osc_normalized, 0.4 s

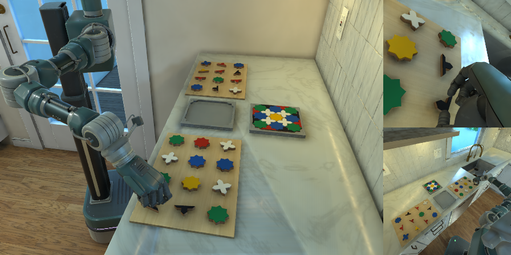R 221 -736 31, 0 0 -100, 80 -60 0, 14, tips 17 26 106, 17 66 107, 6 44 74, -10 40 66, -21 39 60. Base. Camera 246 -1253 610, 12 81 -57, 99 -16 -1

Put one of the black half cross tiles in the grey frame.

[0.003, -0.004, -0.034, 0.000, 0.000, 0.000, 0.75, 0.001, 0.003, 0.008, -0.005, 0.023, 0.008, 0.000, -0.002, 0.013, -0.001, 0.000, 0.008, 0.000, 0.000, 0.006, 0.000, 0.000, 0.000]
